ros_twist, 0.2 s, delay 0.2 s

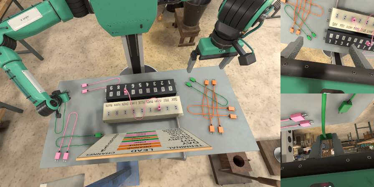R 393 -460 98, -75 -7 -66, 9 -100 0, 24. L 544 277 417, 0 0 -100, 0 -100 0, 110. Camera 818 36 818, -44 -2 -90, 9 99 -7

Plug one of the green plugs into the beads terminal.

right_twist: {linear: {x: 0.085, y: 0.114, z: 0.072}, angular: {x: 0.24, y: -0.68, z: 0.75}}
right_gripper: {position: 0.000}
left_twist: {linear: {x: 0.002, y: 0.000, z: -0.001}, angular: {x: 0.00, y: 0.00, z: 0.00}}
left_gripper: {position: 0.110}
